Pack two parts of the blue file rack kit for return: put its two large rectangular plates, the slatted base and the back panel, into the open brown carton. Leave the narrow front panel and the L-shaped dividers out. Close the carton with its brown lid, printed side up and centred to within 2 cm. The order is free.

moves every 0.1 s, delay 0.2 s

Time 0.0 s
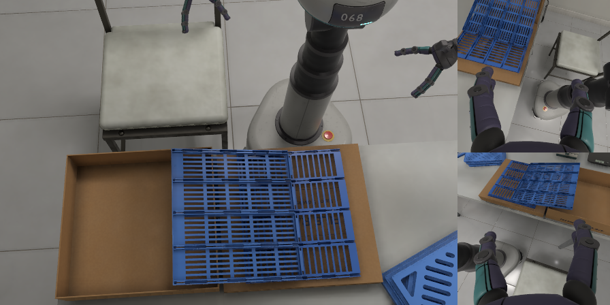C568 R488697409528561426409491459083t500450596i508549597m492549597e507630420 L594698378425564484476496597083t500550596i508451597m492451597e670673420

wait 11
R498501499502500501500
R495503497504499502500e502500498
R491505495506499504500e503500498
R487506493509499506500e504500495
R483507489511499508500e505500493
R480507485512500510500e506501492
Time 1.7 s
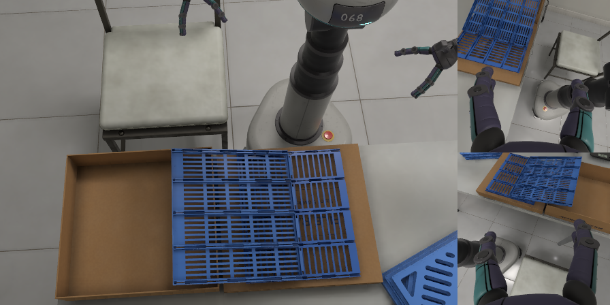C568 R485699408526567431410490457083t500450596i508549597m492549597e508630418 L594698378425564484476496597083t500550596i508451597m492451597e670673419

R477506479512501513500e508501491
R474504472511501515500e509502490
R474501465510502517500e511502488
R476498456507504519500e513503487
R480494447504505520500e514503487
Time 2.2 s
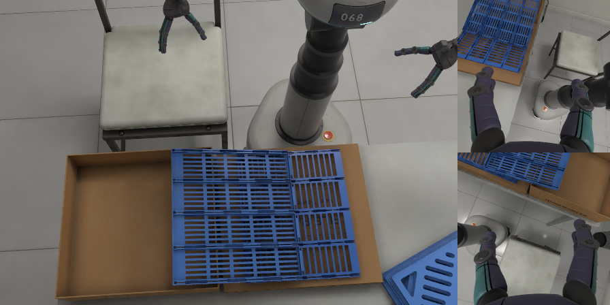C568 R472702396508585448413480455083t500450596i508549597m492549597e512631413 L594698378425564484476496597083t500550596i508451597m492451597e670673419

R487490439500506520500e515504487
R498486431495507519500e516504487
R510483425490507517500e518505487
R524482423485507515500e519507488
R539482425481507511500e519507489
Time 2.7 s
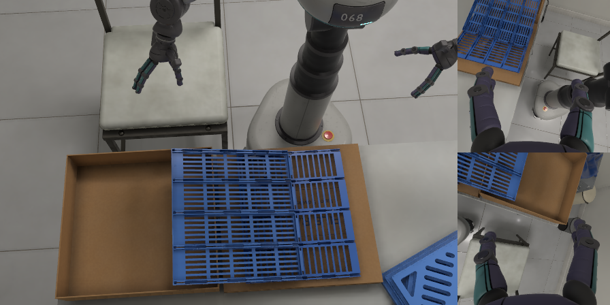C568 R465697363471581449421450464083t500450596i508549597m492549597e521633405 L594698378425564484476496597083t500550596i508451597m492451597e670673419

R553483430479508505500e520507490
R564485439477509499500e519508490
R570489449474513490500e515509491
R568497460473519478500e507511488
R561507469476525467500e499514482
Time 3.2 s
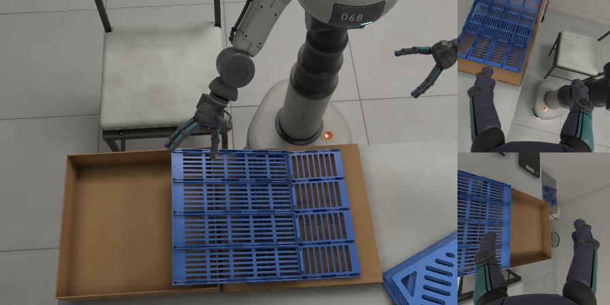C568 R492689325453554430424435500083t500450596i508549597m492549597e531638399 L594698378425564484476496597083t500550596i508451597m492451597e670673419

R552514477482527463500e492517479
R543517486489526463500e488519478
R536516494495526465500e487519480
R530514500500527466500e487519482
R523513504504527467500e488519484
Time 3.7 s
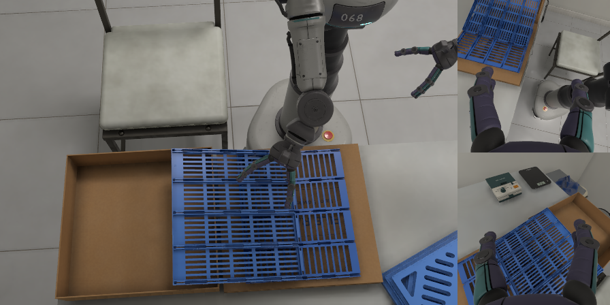C568 R521694312454560434417497556083t500450596i508549597m492549597e527647388 L594698378425564484476496597083t500550596i508451597m492451597e670673419

R518510507506527469500e488518487
R514508510508525473500e489517489
R510506510510522476500e490516491
R507504510511519479500e492513494
R504502509510516482500e493510495
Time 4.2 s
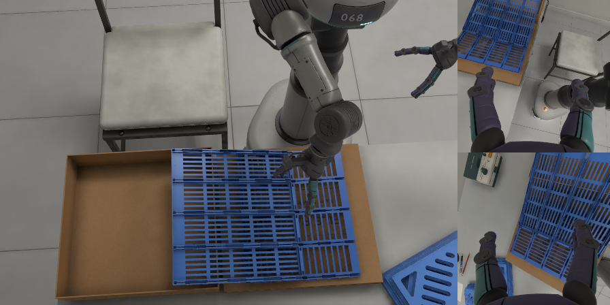C568 R533701316470588462463526589083t500450596i508549597m492549597e521657381 L594698378425564484476496597083t500550596i508451597m492451597e670673419

R503501508508512486500e493509496
R502500506506509489500
R501500504504506493500
R500499502502503497500
hold
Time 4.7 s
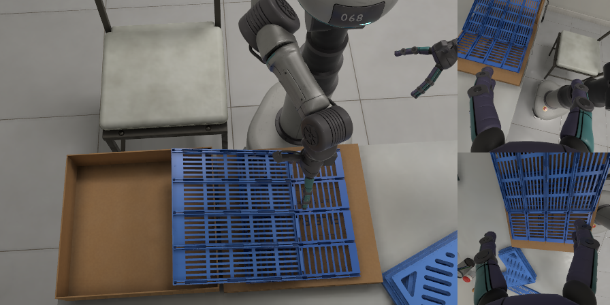C568 R535702320490598482493517598083t500450596i508549597m492549597e518661379 L594698378425564484476496597083t500550596i508451597m492451597e670673419

R500500500
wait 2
R500501500 L500501500
R500507500e500508499 L500506500e500507500
R500515500e500516500 L500514501e500515500
R500521501e499521500 L500521501e500521500
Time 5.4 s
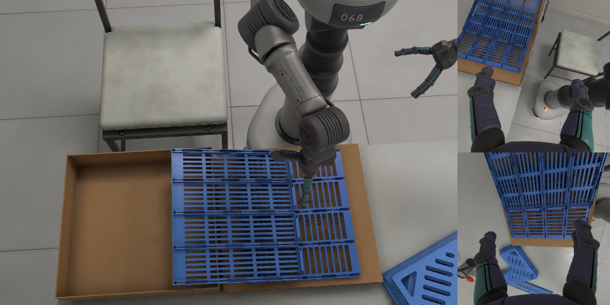C568 R535702320491598483495516598083t500450596i508549597m492549597e518662379 L594699378425564484476496597083t500550596i508451597m492451597e670674419

R500525501e499523500 L500526500e500523500
R500527500e499524499 L500527500e500524499
R500523500e500522499 L500523500e500522500
R500520500e500521500 L500520500e500521500
R500519501e501520500 L500519501e500521500
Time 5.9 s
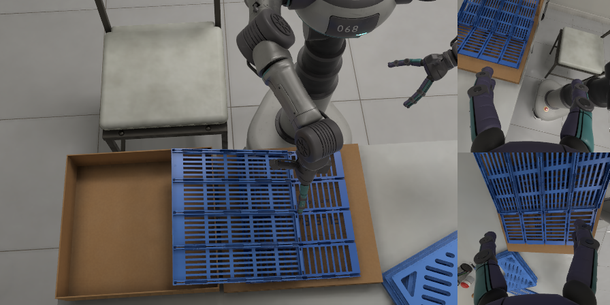C568 R535716320492598483495516599083t500450596i508549597m492549597e518675379 L594712378425564484476496597083t500550596i508451597m492451597e670686419

R500519500e501521500 L500519501e500521500
R500515500e502520500 L500515500e500519500
R500508500e501512500 L500508500e500511500
hold
hold
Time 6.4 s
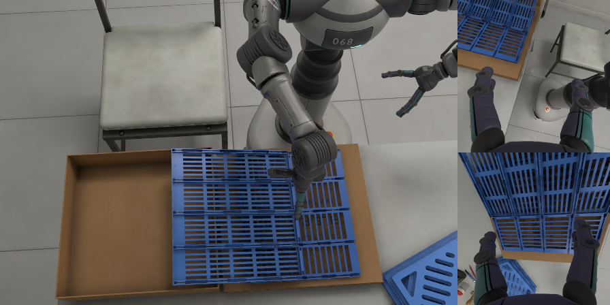C568 R535725320491598483495516599083t500450596i508549597m492549597e518685379 L594721378425564484476496597083t500550596i508451597m492451597e670696420

hold
hold
R500507500t500501500
R501514500t500504500i500496500m500496500
R501517500t500507500i500493500m500493500
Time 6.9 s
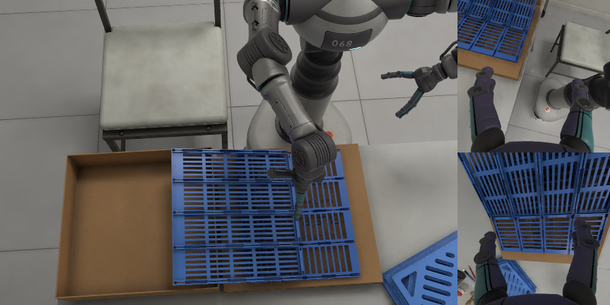C568 R535727320491598483495516599083t500450596i508549597m492549597e518685379 L594721378425564484476496597083t500550596i508451597m492451597e670696420

R501517500t500510497i500490497m500490497
R501517499t500511493i500489493m500489493
R501516499t500509491i500489490m500489490
R501515500t500508491i500490490m500490490
R501515500501500500500t500508493i500490493m500490493
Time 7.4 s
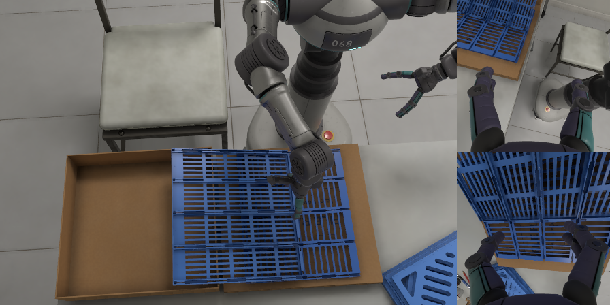C568 R536736320492598483495516599058t500464591i508534592m492534592e517688378 L594721378425564484476496597083t500550596i508451597m492451597e670696420

R501515500t500510496i500490496m500490496
R500514500t500509498i500490499m500490499
R499513500t500509500i500492500m500492500
R499512500t500506500
R499511500t500503500i500495500m500495500
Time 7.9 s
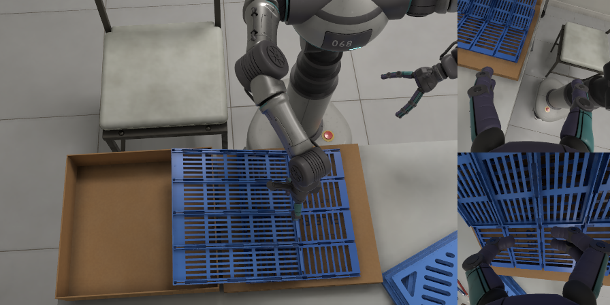C568 R536744320492598484494515599031t500477584i508520585m492520585e517692376 L594721378425564484476496597083t500550596i508451597m492451597e670696420

R499510499
R498509500t500501500
R498509500t500503500
R498509500t500504500
R499508500t500501499i500498499m500498499
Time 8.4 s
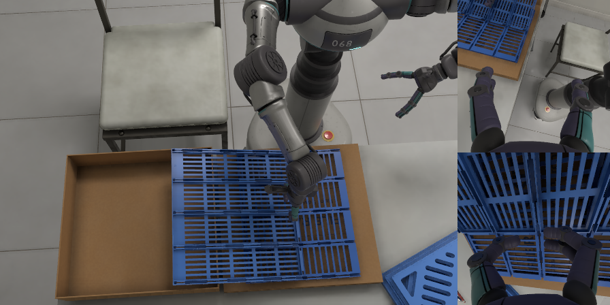C568 R535750319492598484494515599022t500481584i508515585m492515585e517694376 L594721378425564484476496597083t500550596i508451597m492451597e670696420

R499505500t500503498i500497499m500497499
Rt500501500i500501500m500501500
hold
Ri500502501m500502501
R500501500
R499507500499500500500
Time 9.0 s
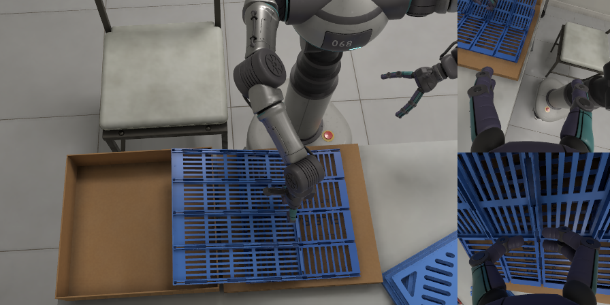C568 R535752319492598484494515599019t500484584i508515585m492515585e517696375 L594721378425564484476496597083t500550596i508451597m492451597e670696420

R498512499
R497511499499500500500
R498508500
R499507501
R499507500
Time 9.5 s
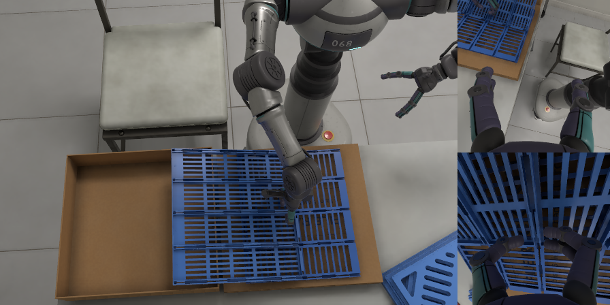C568 R534756319492598483495517598019t500484584i508515585m492515585e516698375 L594722378425564484476496597083t500550596i508451597m492451597e670696420

R499506500
R499506500
R499505500
hold
hold
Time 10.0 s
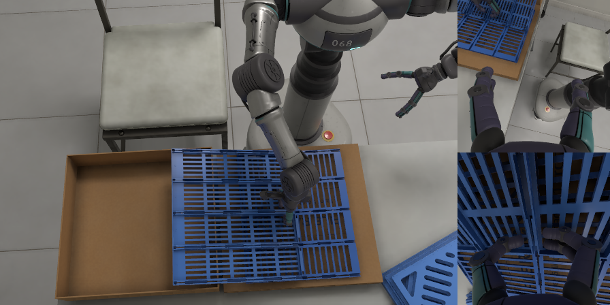C568 R534759319491598483495517598018t500484584i508513583m492514584e516699375 L594721378425564484476496597083t500550596i508451597m492451597e670696420

Rt500504500i500499502m500497501
Rt500506500i500497502m500496501
Rm500496501
Rt500504500i500497502m500496501
Rt500498500i500497502m500495500
Ri500497502m500495500
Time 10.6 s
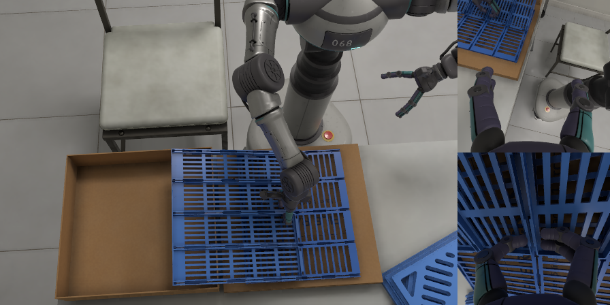C568 R534759319491598483495517598011t500489584i508512583m492510585e516699375 L594721378425564484476496597083t500550596i508451597m492451597e670696420

Ri500497502m500495500
Ri500497502m500495500
Ri500497502m500500499
Ri500497501m500501499
Ri500497501
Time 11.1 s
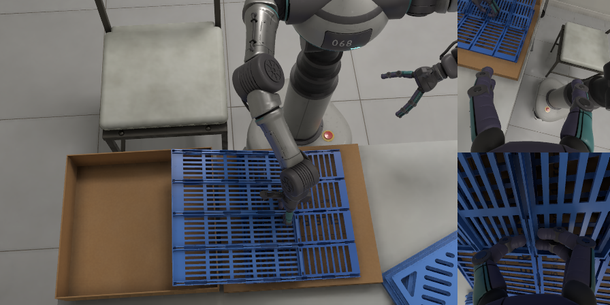C568 R534759319491598483495517598009t500486585i508509583m492505585e516699375 L594721378425564484476496597083t500550596i508451597m492451597e670696420

Ri500496501
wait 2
Ri500496501
hold
Ri500496501
Rt500505498i500500499m500498499
Rt500509496i500497498m500496498
Rt500512493i500495496m500493496
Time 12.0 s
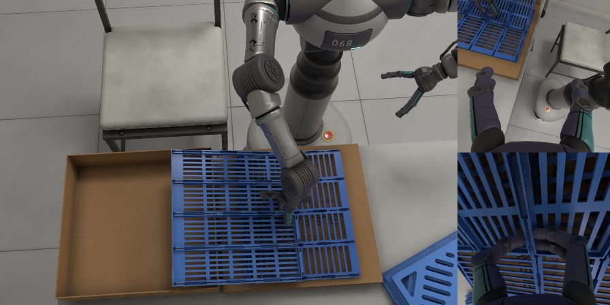C568 R534759319491598483495517598005t500488584i508505583m492505584e516699375 L594721378425564484476496597083t500550596i508451597m492451597e670696420

Rt500509495m500495497
Rt500506497i500495498m500496498
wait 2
R497497500500499498500m500495497
R495490499500499497500
R494485499500499496500t500508497i500494497m500494497
R492483500500499496500t500508496i500493496
R484484499500499494500t500509495i500492495m500493496
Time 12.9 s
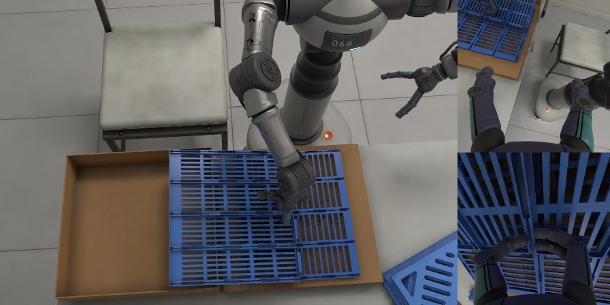C568 R532755319495598483494517598005t500489584i508505585m492505584e513698375 L594721378425564484476496597083t500550596i508451597m492451597e670696420

R475486498500499491500t500510493i500491494m500492495
R468490498501499491500
R464493498501499493500
R462495498500499494500
R461497498499499495500
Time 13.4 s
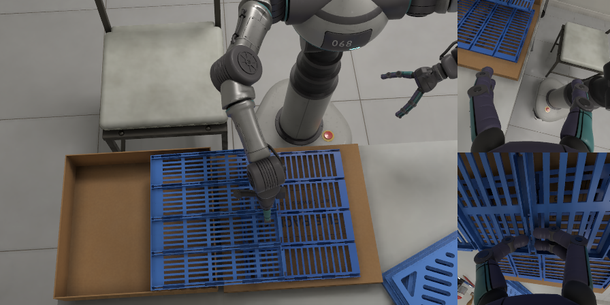C568 R518749318509598484494517598004t500489585i508505585m492505584e502697378 L594721378425564484476496597083t500550596i508451597m492451597e670696420

R461500498498499498500
R461502498497500501500
R462503498496501502500
R463503499496501502500t500511492i500490493
R464504499495501504500
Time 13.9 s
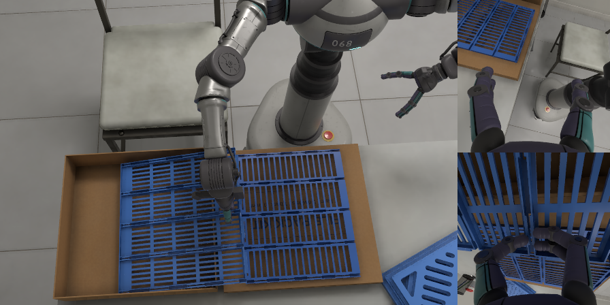C568 R497749317513597479495521598004t500489585i508505585m492504584e495701381 L594721378425564484476496597083t500550596i508451597m492451597e670696420

R467504498494501506500t500510493i500492494m500494497
R475507499494501505500t500509493i500493495m500496498
R481513500495501504500i500497499m500495498
R489519500497501504500t500505496i500503503m500496499
R496522499498501503500t500506495i500502502m500494497
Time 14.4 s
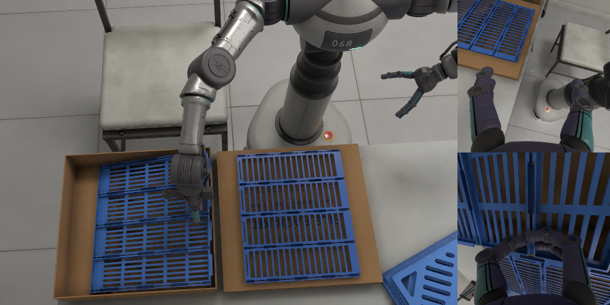C568 R481753316505595470494530595000t500490585i508498580m492505584e490705383 L594721378425564484476496597083t500550596i508451597m492451597e670696420

R499521499499501502500t500506497i500499501m500495498
R500517500t500506497i500497499m500496498
R501515501500501501500t500506497i500496498m500496498
R501514500500501502500t500506497i500495498m500495498
R501512500t500506496m500494497
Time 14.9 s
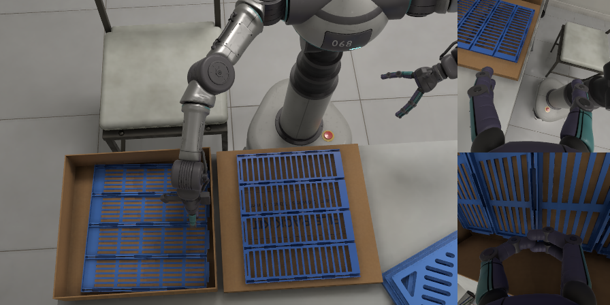C568 R480764316500595468495532595000t500497582i508499582m492500582e491710382 L594721378425564484476496597083t500550596i508451597m492451597e670696420

R501506500t500506496i500495498
R500502500499500500500t500503499i500499500m500498499
R500500500t500499501i500502501m500501501
hold
hold
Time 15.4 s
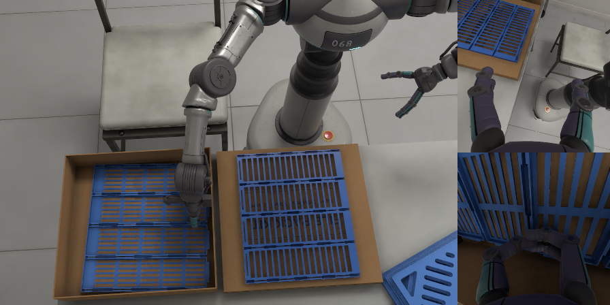C568 R480767316499595468494532595000t500497583i508499583m492499583e491712382 L594721378425564484476496597083t500550596i508451597m492451597e670696420

Ri500501500m500501500
R500499500t500496501i500506501m500506501
Rt500491502i500511501m500511501
Rt500491501i500512501m500512501
hold
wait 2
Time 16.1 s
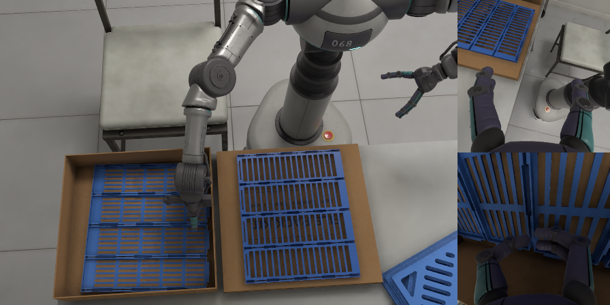C568 R480767316499595468495532595011t500488584i508510584m492510585e491712382 L594722378425564484476496597083t500550596i508451597m492451597e670696420

Rt500499500
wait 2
R500499500
R500498500
R500495500
R500490501
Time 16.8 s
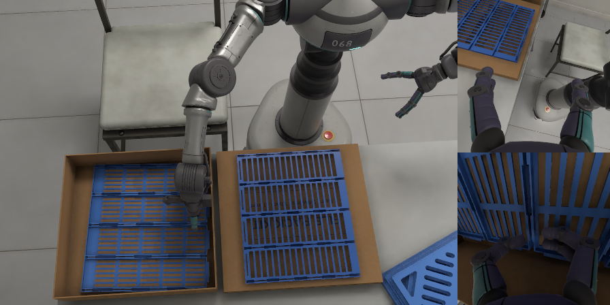C568 R480766316499595468495532595016t500486584i508513585m492513585e491711382 L594722378425564484476496597083t500550596i508451597m492451597e670696420

R500482501
R500474500
R500469500
R500468501
R499475501
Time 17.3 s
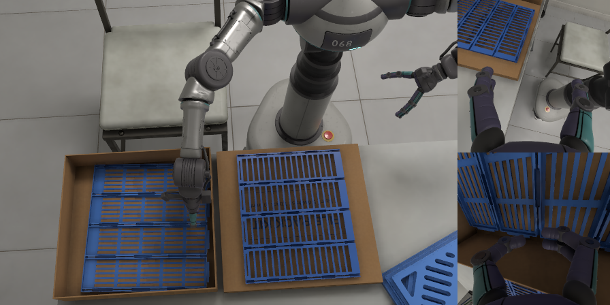C568 R480755316499595468495532595016t500486584i508513585m492513585e489705384 L594722378425564484476496597083t500550596i508451597m492451597e670696420

R500488500
hold
R500500500
hold
R500498500 L500497500
R500491500e500491500 L500491500e500491500
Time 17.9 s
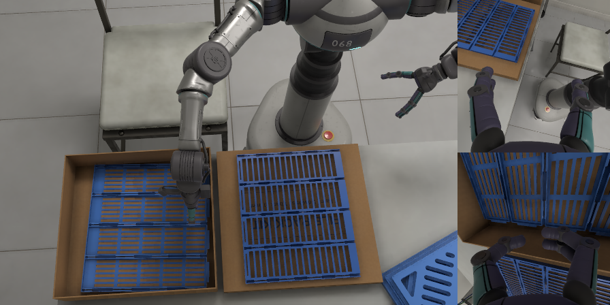C568 R480749316499595468495532595016t500486584i508513585m492513585e489701384 L594722378425564484476496597083t500550596i508451597m492451597e670696420

R500483500e500482500 L500483500e500482500
R500477501e500477500 L500477501e500478500
R500476501e500478501 L500476501e500479500
R500478500e500480500 L500478500e500480500
R500483500e500482500 L500483500e500481500
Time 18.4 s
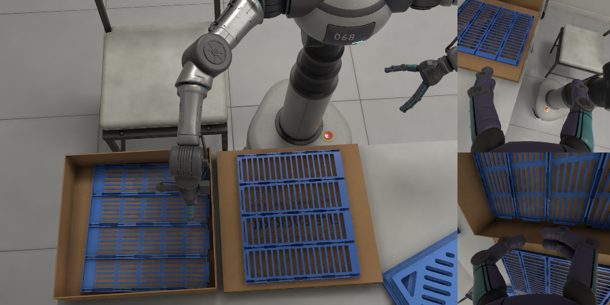C568 R480739316499595468494532595016t500486584i508513585m492513585e489692384 L594712378425564484476496597083t500550596i508451597m492451597e670687420

R500491500e500488500 L500491500e500488500
hold
L500500500
hold
hold
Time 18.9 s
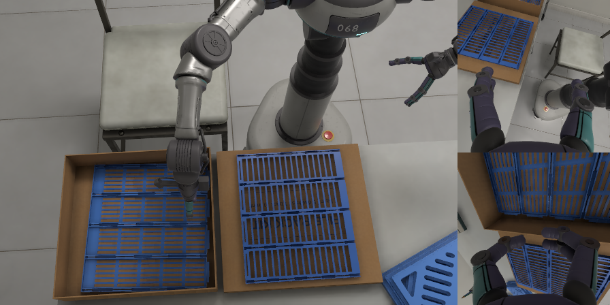C568 R480735316499595468495532595016t500486584i508513585m492513585e489687384 L594708378425564484476496597083t500550596i508451597m492451597e670682420

hold
Rt500497503i500503503m500503503
Rt500488510i500512510m500512509
Rt500476513i500526513m500525512
Rt500470509i500531509m500531509
Rt500476503i500522503m500523503
Rt500485499i500513499m500513499
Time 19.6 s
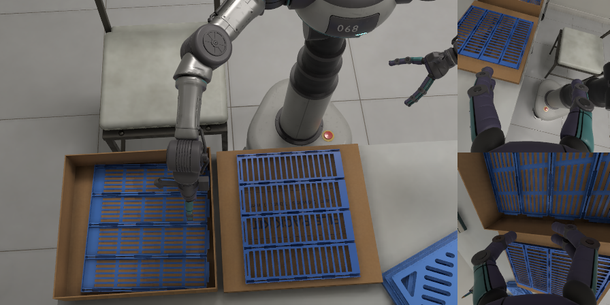C568 R480735316499595468495532595060t500465597i508536598m492536598e489687384 L594707378425564484476496597083t500550596i508451597m492451597e670682420

Rm500505499
hold
R500500500500499500500
R501500501499491500500
R502500502498481499500
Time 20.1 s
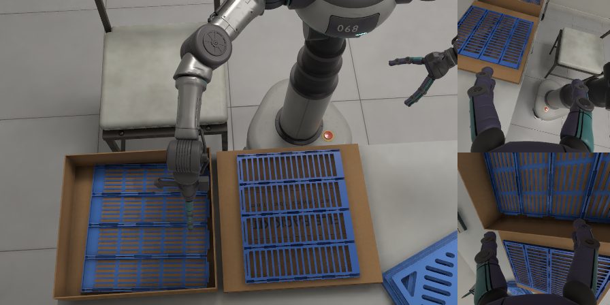C568 R480735316499595468494532594083t500450596i508549597m492549597e489687384 L594707378425564484476496597083t500550596i508451597m492451597e670682420

R503500504497476500500
R505500506496475502500
R507500507496474504500
R509501508495473504500
R510502510495473504500
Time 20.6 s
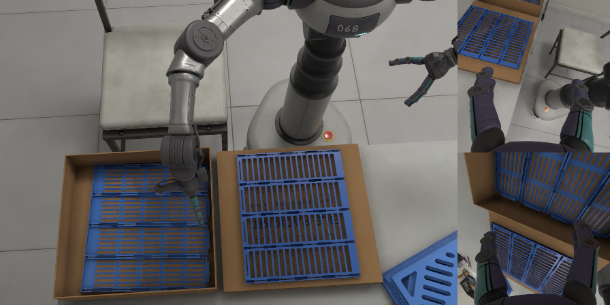C568 R482735318511593465455536581083t500450596i508549597m492549597e484688388 L594707378425564484476496597083t500550596i508451597m492451597e670682420

R511502511494474504500
R512502512493474504500
R513502512493474504500
R515503514493474505500
R518504515492474505500
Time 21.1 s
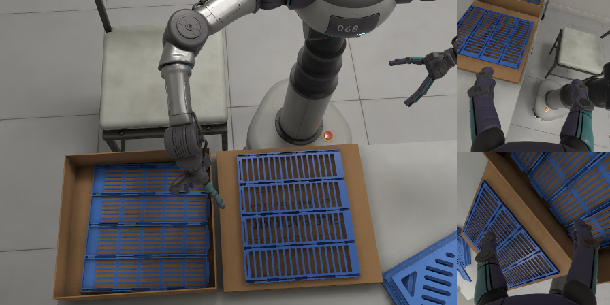C568 R489737324523590463419538544083t500450596i508549597m492549597e477688395 L594707378425564484476496597083t500550596i508451597m492451597e670682420

R524505519490473505500
R530507524489472506500
R535509529488470507500
R539510531487469507500
R540511531486469507500
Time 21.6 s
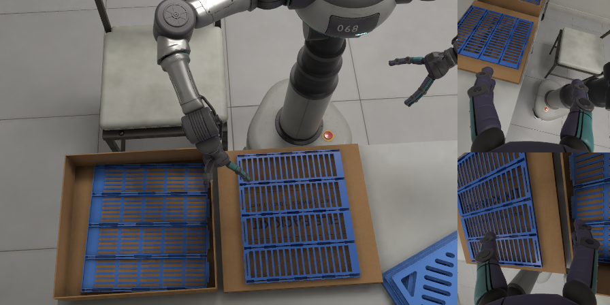C568 R504740336533586461406531489083t500450596i508549597m492549597e471690403 L594707378425564484476496597083t500550596i508451597m492451597e670682420

R538512532485469508500
R533512530484470508500
R528513527483471508500
R519513522482472509500
R510512517481474509500
